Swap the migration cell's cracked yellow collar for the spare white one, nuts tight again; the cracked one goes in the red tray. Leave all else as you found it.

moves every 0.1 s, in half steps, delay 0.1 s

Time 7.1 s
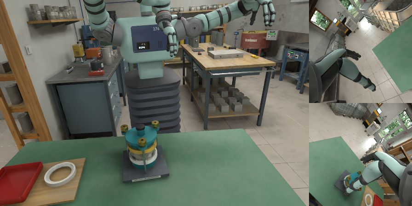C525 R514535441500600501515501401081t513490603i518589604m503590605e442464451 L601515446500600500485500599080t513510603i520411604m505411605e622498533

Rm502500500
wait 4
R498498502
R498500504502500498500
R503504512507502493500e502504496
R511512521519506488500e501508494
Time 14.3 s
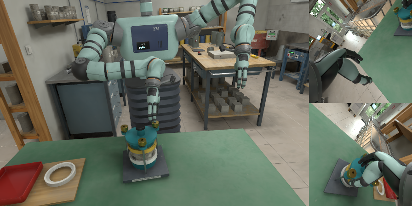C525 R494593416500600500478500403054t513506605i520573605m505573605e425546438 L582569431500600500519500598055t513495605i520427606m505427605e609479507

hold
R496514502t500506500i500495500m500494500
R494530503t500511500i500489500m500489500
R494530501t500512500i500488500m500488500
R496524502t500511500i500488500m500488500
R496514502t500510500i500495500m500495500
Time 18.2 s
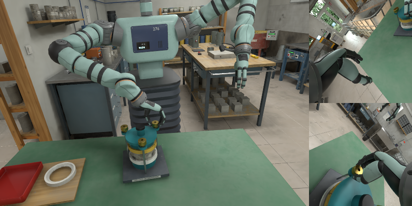C525 R494601415500600500600500498021t512523604i521557605m506556605e408527437 L582569431500600500519500598055t513495605i520427606m505427605e609479508

R497498506500476502500t503522492i497486496m499489496
R497498508500450502500t501509498i499495499m499496499
R497498508500424502500t500501500i500499500m500499500
R497498506500400500500
R497498506502390500500i500499500
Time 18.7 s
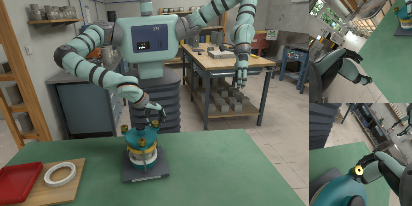C525 R494601416500600500586500551024t511521604i521558606m505557606e415535436 L582569431500600500519500598055t513495605i520427606m505427605e609479508

R496498504502390500500t502503500i499498500m500498499
R496496504500392502500t503510498i498496499m500495498
R498496504498392502500t503517496i498493498m500492497
R496496504498390502500t503522493i499491497m500490496
R496496504498390502500t502523493m500490496
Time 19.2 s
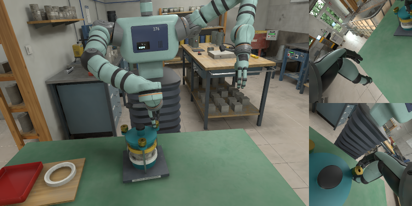C525 R494601416501600501498499600023t512521605i520556605m505556605e442537435 L582569431500600500519500598055t513495605i520427606m505427605e609479508

R496496502498392502500i499492498
R496496502498392502500t502522493
R496496504496392502500t502521493i498493498
R496494502496390502500t501520494m500492497e516488500
R496496502498390502500t500518495i499494499e502484496
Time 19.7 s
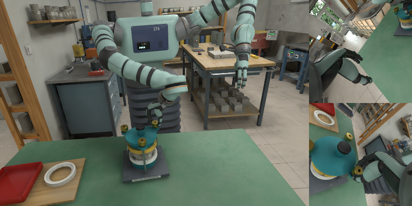C525 R494601416501600500412500548022t512521605i520556605m505556605e454536437 L582569431500600500519500598055t513495605i520427606m505427605e609479508

R496496502498392502500m500493497e485488494
R496496502500392500500t500517495
R496496502500398500500t499516496i499495499m499493498
R496496502498438500500t499514496m499494498
Rt499513497i499495499
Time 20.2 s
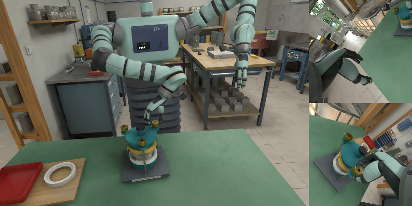C525 R494601416500600500408500462023t512521605i521557606m505557605e446538436 L582569432500600500519500598055t513495605i520427606m505427605e609479508

R496496502t499512497i499496499m500495498
Rt498511498
Rt499508498i499497499m500497499
Rt500503500i500499500m500499500
R496496502500510498500t500499500i500501500m500501500
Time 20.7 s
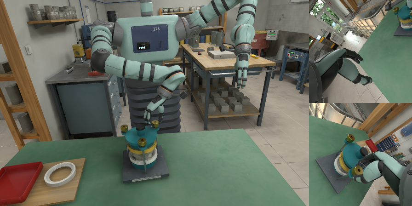C525 R494601416499600500408500461024t512521605i521557606m505557606e446538436 L582569431500600500519500598055t513495605i520427606m505427605e609479508

R496496502500550498500t500499500i500501500m500501500
R496498502498590500500t500499500i500502500m500502500
R498496500498608500500t500498500i500502500m500503500
R498496500498612498500t501497500i500504500m500503500
R496496500500612498500t501498499
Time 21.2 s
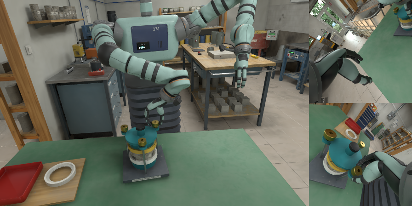C525 R494601416500600500408500538030t512517605i521560606m505560606e455532436 L582569432500600500519500598055t513495605i520427606m505427605e609479507

R496496500500612500500t501499500
R496496500500612500500t500501500i499500500
R496498502500610498500t500501500e451528494
R496498504500610498500e425544495
R494498503500610500500m501500500
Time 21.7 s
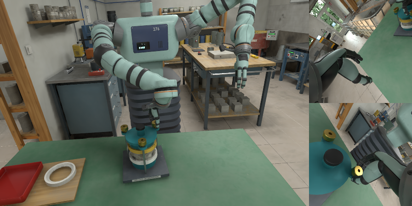C525 R494601416500600500489500599032t512517605i520562606m505561606e445536435 L582569432500600500519500598055t513495605i520427606m505427605e609479508

R494498501500612500500
R496498502500612498500
R496498502498610498500
R496496502498612498500
R496496502498612496500
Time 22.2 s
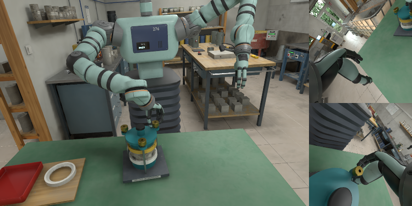C525 R494601416498600500575502566032t512517605i520562606m506561606e422539436 L582569432500600500519500598055t513495605i520427606m505427605e609479508

R496498502498610496500e425472515
R498498502498600498500
R498496504498592498500e468474506
R501496508500590496500e472538521
R503496506498598496500m499499499e484584532
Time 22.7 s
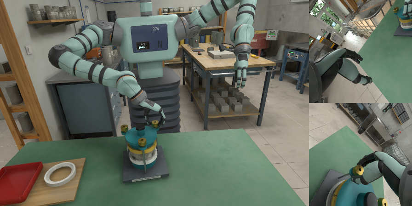C525 R494601416498600502594502465032t512517605i520562606m506562606e404536440 L582569432500600500519500598055t513495605i520427606m505427605e609479507

R500494500496606498500
R498492500496610498500
R498494502496612498500
R500496500494612501500
R502494500494590503500i500499499
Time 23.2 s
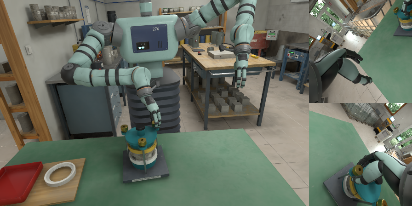C525 R493601416501600502517502401032t512517605i520562606m505561605e414555444 L581569432500600500519500598055t513495605i520427606m505427605e609479507

R502492502494546503500
hold
hold
hold
hold
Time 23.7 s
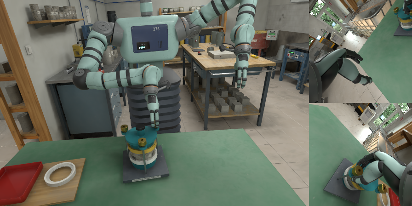C525 R494601416500600500496500400031t512517605i520561605m505561605e420559445 L582569432500600500519500598055t513495605i520427606m505427605e609479507

R498498502500498500500t500503500i500499501m501499501
Rt500506500i500497501m501496501
R498496500500494500500i500496500m500495500
R498496500500482500500t500503499i500498499m500498499
R496498502500446500500t501514496i499494498m500494497
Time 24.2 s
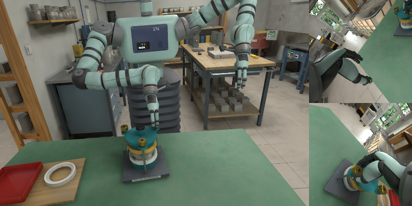C525 R494601416499600500504500400026t513520605i520559605m505558606e418558445 L582569432500600500519500598055t513495605i520427606m505427605e609479507

R496498504502408500500t503525491i499489497m500489495
R496496502502392498500t503530488i499486496m499486495
R496496502502390498500t503529487i499485495m499486494e444434490
R496498502502392498500t502530487i498484495m499484494
R498498502502396498500t502527489
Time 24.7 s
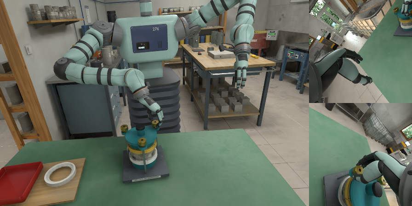C525 R494601416499600500584501446021t514524604i521557605m504558605e403542442 L581569432500600500519500598055t513495605i520427606m505427605e609479507

R498496500500402498500t501525490i497486496m500485494
R498496500500406500500t501523491i498488497m501487495
R498496500502402500500t500520493i498490498m501489497
R498496500502394500500t499518494i499491498m501490497
R500496502502390500500t499516495m500491497
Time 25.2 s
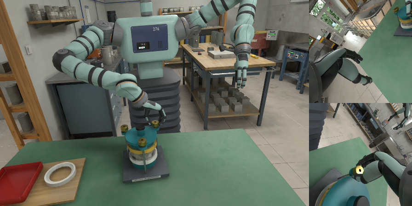C525 R493601416499600499592501538022t513523604i520558605m505559605e412538438 L582569432500600500519500598055t513495605i520427606m505427605e609479508

R500496504502388500500t499514496i499492498m500492497
R500496504502388500500t499512497i498494499m500493498
R500496504502388502500t500512497
R500496504500388502500i499495499
R500496504498390500500
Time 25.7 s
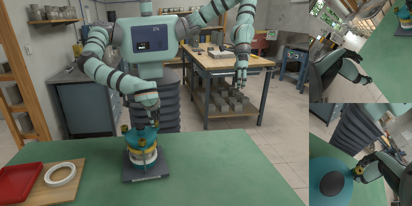C525 R494601416500600500522500598023t512522604i520557605m505558605e433539435 L582569431500600500519500598055t513495605i520427606m505427605e609479508

R499496506498390502500t500512497
R499496506500388502500i499496499m501495499
R498496504500388502500t499512497m501496499
R498494504498388502500i499497499e530482502
R496496504498388502500t499511497e512476497
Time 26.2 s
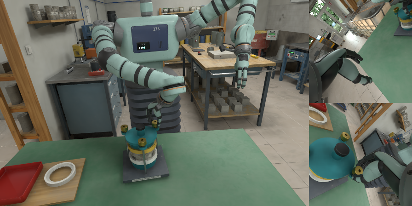C525 R494601416500600500419500559024t513521605i520557605m506558605e453536437 L582569431500600500519500598055t513495605i520427606m505427605e609479508

R496496504500388502500e495484495
R496496504500388502500t499512497i499496499
R496496504500390500500t499515496i499495499m500495498
R496496504500416500500t499517495i499494498m499494497
R496496504500460500500i499493498
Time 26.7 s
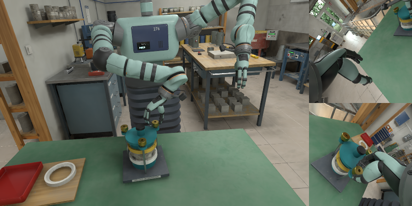C525 R494601416500600500406500465024t513521605i520557605m506557605e446539436 L582569432500600500519500598055t513495605i520427606m505427605e609479508

Rt499517495
Rt500520494i499492498m500493498
Rt500521493i499491498m500492498
Rt500511497i499495499m500496499
Rt500499500i499500500m500500499
R494496503500526500500t500498500i500501500m500501499
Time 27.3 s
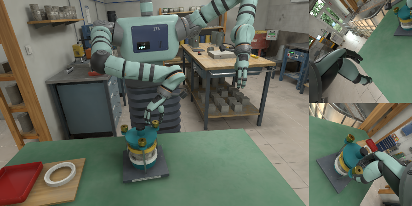C525 R494601416500600500408500461023t513522604i520558605m505557605e445540436 L582569432500600500519500598055t513495605i520427606m505427605e609479508

R494496503500572500500t500498500i500502500m500502500
R496496502500602500500t500499500i500502500m500503500
R498496500500610500500m500502500
R498496500500610500500
R496496500500612500500
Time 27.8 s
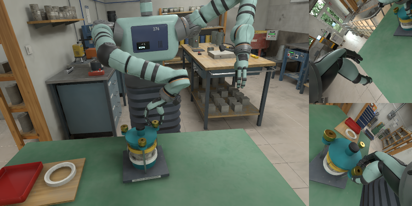C525 R494601416500600500408500538030t513517605i520560605m505560605e455532436 L582569432500600500519500598055t513495605i520427606m505427605e609479507

R496496502500612498500t500499500
R496498504500610498500e465516494
R496498502500610500500i500501500e443530495
R496498502500610500500t499500500m500501501
R496498502500610498500
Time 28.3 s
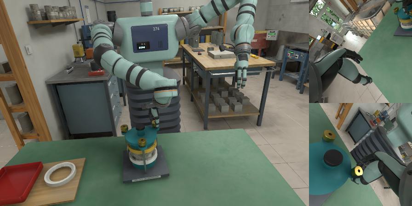C525 R494601416499600500489500599031t513517605i520560605m505560605e443536434 L582569432500600500519500598055t513495605i520427606m505427605e609479508

R496498502500610498500t500501500
R496498502500612498500
R496498502500612498500
R495498505498610496500e403488515
R495498505498610496500
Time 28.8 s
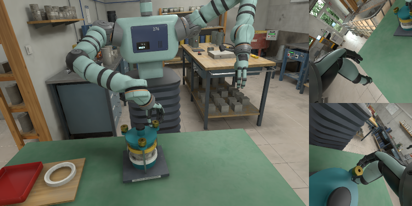C525 R494601416498600500582502557031t513518605i520561605m505561606e415535436 L582569432500600500519500598055t513495605i520427606m505427605e609479508

R496496502498604496500
R498496504500590498500
R501496508500580498500e480484504
R501498508500584498500e472552521
R500498504498594498500e483582526
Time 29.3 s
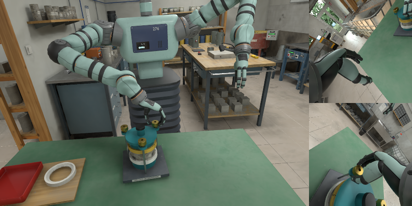C525 R494601417498600501595502470031t513518605i520561605m505562606e405532439 L582569432500600500519500598055t513495605i520427606m505427605e609479507

R498496500496602498500
R498494500496608498500m500499499
R500496502496612500500
R500496502496612500500
R500494502496586500500
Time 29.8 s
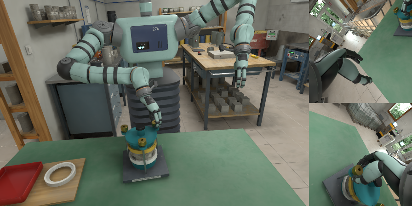C525 R494601416501600502525501403031t513518605i520561605m505561605e415550442 L581569432500600500519500598055t513495605i520427606m505427605e609479507

R500496502496540502500
hold
hold
hold
hold
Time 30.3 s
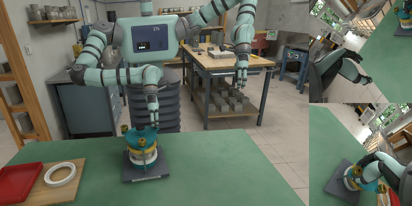C525 R494601416500600500497500400031t513518605i520561605m505561605e419553442 L582569432500600500519500598055t513495605i520427606m505427605e609479507

Rt500503500i500497500m500498501
R500496502500498500500t500505500i500495500m500496501
R500496502500492500500i500495500m500495500
R498498502500482500500t500508498i500496499m500497498
R496498502502446500500t502520493i499491497m500492496e457470495
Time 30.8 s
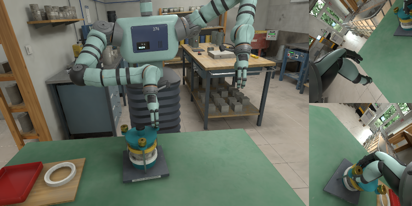C525 R494601416500600500501500400025t513520605i520558606m505558606e418552442 L582569432500600500519500598055t513495605i520427606m505427605e609479507

R496498504502408500500t503527489i498488496m500489495
R496496502500392500500i498488496
R496496502500390498500t502527489i498486496m500487495
R498496502502396498500m499486495
R498498504502404500500t502525490e499420478
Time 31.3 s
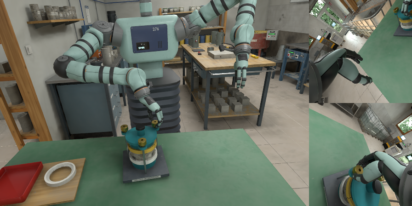C525 R494601416499600500578501438022t513524604i520558605m505559605e404538440 L581569432500600500519500598055t513495605i520427606m505427605e609479508

R498496502502410500500t503523491i499487496m500487495
R498496500502414500500t503521492i499488497m501488496e521480487
R498496500500416500500t503519493i499489497m501489496
R498496504502404500500t501519493i498490497m500490496
R498496504502394500500t501518494m500491497
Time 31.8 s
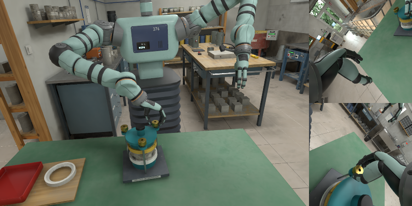C525 R494601416499600500598502519022t513524604i520558605m505558605e410534437 L582569432500600500519500598055t513495605i520427606m505427605e609479508

R500496504502390498500t501517494i498491497
R500496504500390500500i499491498
R498496504500390500500t502518494
R498496504500390502500t502519494
R499494506498390502500t503520494
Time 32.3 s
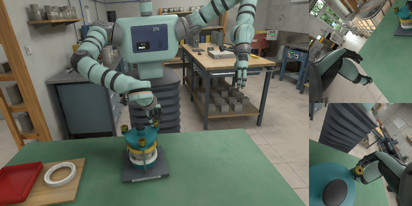C525 R494601416501600501542499591022t512523604i520557605m505558605e430538435 L582569431500600500519500598055t513495605i520427606m505427605e609479508

R499494506498388502500e598486509
R496496504498388502500t502519494i499493498m500494498
R496494504496390502500t501518494i499494498m500495498
R496494504496390502500t500517495
R496496502498390502500m500496498e519490504
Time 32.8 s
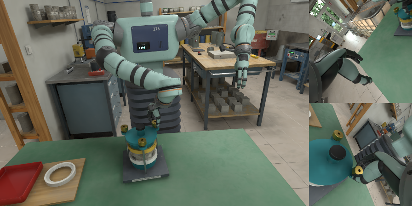C525 R494601416501600501441500581022t514522604i520557605m505556604e452536436 L582569431500600500519500598055t513495605i520427606m505427605e609479508

R496494502498390502500t499518494m500495498e500484498
R494494503498390500500t499519494i499492498m500494498e483490492
R494496503498390500500t500521493i499491498m500493498e469500492
R494494503498398500500t500523492i498490497m500492497
R496494502498436500500
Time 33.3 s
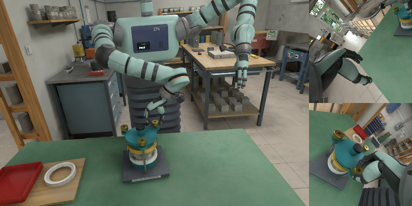C525 R494601416500600501401500488022t514522604i520557605m505557605e450534435 L582569432500600500519500598055t513495605i520427606m505427605e609479508

Rt500522492
Rt499521493i499491497m500493497
Rt499520494
Rt499515495i499493498m500495498
Rt500505499i499498500m500498500
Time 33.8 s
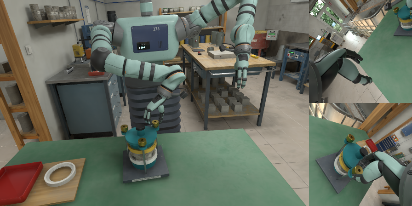C525 R494601416500600501408500461022t514522604i520557605m505557605e446537435 L582569431500600500519500598055t513495605i520427606m505427605e609479508

R494494503498510498500t500499500i499500500m500501500
R494496503498550498500t500499500i500501500
R496496502498594500500t500499500i500502500m500502500
R498496500498612500500t500499500i500503500m500503500
R498496498498616500500i500501500m500502500
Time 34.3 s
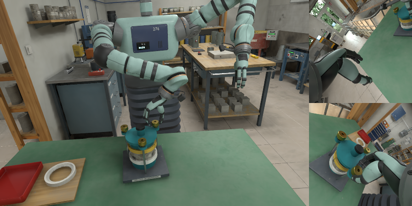C525 R494600417500600501400500497027t513518604i520559605m505558605e451533435 L581569432500600500519500598055t513495605i520427606m505427605e609479507

R496496498498616500500t501500499
R496496500498616498500i500499500
R496496502498616498500e467518494
R494496503500616498500e439538493
R494498503500616498500t500499500e419538493
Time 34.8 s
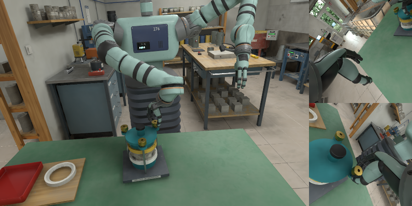C525 R494600416500600500453500588029t514518604i519560605m505560605e452532435 L582569431500600500519500598055t513495605i520427606m505427605e609479507

R494498503500616500500
R496498502500616500500t500500501
R496498500500616498500
R496498500500616498500
R496498502498616498500t499500500i500501500m500501500e399492518
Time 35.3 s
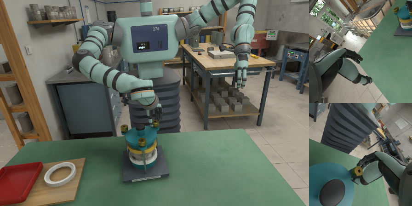C525 R494600416499600500558501581030t514517604i519560605m505560605e426538435 L582569432500600500519500598055t513495605i520427606m505427605e609479508

R496498502498616498500t499500500m501501500
R496496502498612496500
R498496504498600496500
R501496508500588496500e471504511
R501496508500588496500i501500500e475564527
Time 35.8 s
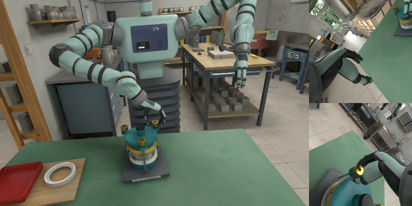C525 R494601416498600500598502481031t513517605i520561605m506561605e405532438 L581569432500600500519500598055t513495605i520427606m505427605e609479507

R498496502498598498500e493580527
R498492500496608498500
R500494502496614498500m499499500
R500494500496616498500i499500500
R502494502494616501500
